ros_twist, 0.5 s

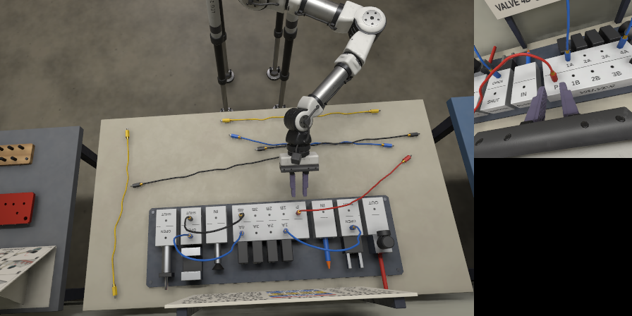R 859 92 106, 82 0 -58, -1 -100 -1, 24. Base. Camera 1089 -66 1110, -33 -3 -94, 5 100 -4

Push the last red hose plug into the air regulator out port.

twist: {linear: {x: -0.123, y: 0.176, z: 0.038}, angular: {x: 0.11, y: 0.65, z: -0.47}}
gripper: {position: 0.024}
cmd_vel: {linear: {x: 0.000, y: 0.000}, angular: {z: 0.000}}
